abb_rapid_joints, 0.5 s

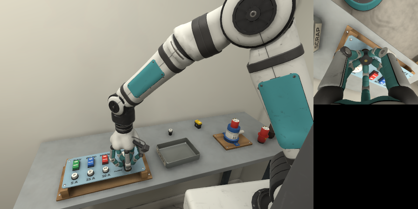R joints -50 22 112 0 46 -28, 370 376 90, 0 0 -100, 21 98 0, 29, tips 0 -22 145, 22 -7 146, 14 19 146, -13 18 146, -21 -7 146. Torso joints 665. Base. Camera -136 349 590, 88 -15 -46, -15 -99 2
MoveAbsJ [-50.3,21.8,112.1,0.2,46.1,-27.9], vmax, fine, tool0;
g_MoveTo 29.4;
Set_thumb [0.0,-22.3,145.5];
Set_index [21.6,-7.1,146.1];
Set_middle [13.5,18.9,145.9];
Set_ring [-13.4,18.2,146.1];
Set_little [-21.0,-6.7,146.2];
Set_torso [664.7];
Set_base [0.0,0.0,0.0];

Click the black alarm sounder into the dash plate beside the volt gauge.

MoveAbsJ [-50.4,22.7,112.2,0.1,45.0,-27.9], vmax, fine, tool0;
g_MoveTo 14.3;
Set_thumb [0.0,-4.4,135.5];
Set_index [-6.6,2.4,127.8];
Set_middle [-3.7,-3.8,128.5];
Set_ring [5.5,-3.9,128.0];
Set_little [6.0,3.1,128.1];
Set_base [0.0,-0.1,0.0];
